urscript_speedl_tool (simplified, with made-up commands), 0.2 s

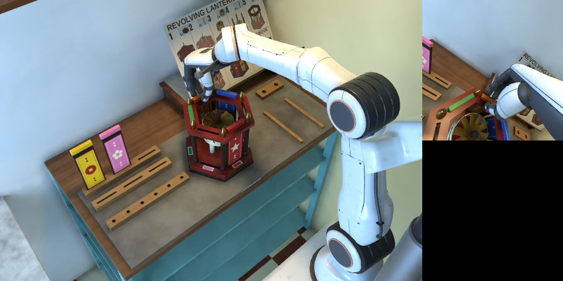R -54 898 982, -1 100 1, -63 -2 78, 18, tips 21 46 177, 34 86 178, 9 86 178, -13 58 83, -30 54 77. Base. Camera 1129, -2 75 66, 100 2 0

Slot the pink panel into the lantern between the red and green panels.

speedl(in_tool([0.000, 0.000, 0.000, 0.00, 0.00, 0.00]), a=5)
rq_move(206)
set_thumb([0.000, -0.005, 0.000])
set_index([0.000, 0.000, 0.000])
set_middle([0.000, 0.006, 0.000])
set_ring([-0.002, -0.001, 0.009])
set_little([-0.001, 0.002, 0.017])
set_base([0.000, 0.000, 0.00])
